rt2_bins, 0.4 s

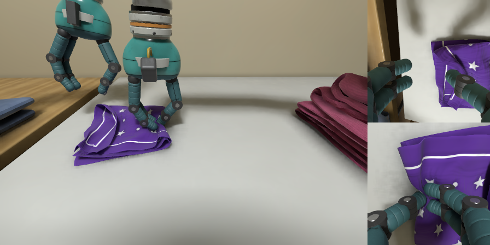R 454 58 20, 1 7 -100, -16 98 7, 0, tips 0 -11 145, 12 2 146, -12 4 146. L 502 198 78, -19 17 -97, 5 -98 -18, 40, tips 0 29 146, 12 -28 147, -12 -28 147. Base. Head 0 31. Camera 191 0 177, 85 0 -52, 0 -100 0

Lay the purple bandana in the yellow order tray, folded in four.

0 127 132 128 128 128 128 255 128 128 128 128 128 128 128 128 128 128 128 128 128 128 128 174 128 128 128 128 128 128 128 128 128 128 128 128 128 128
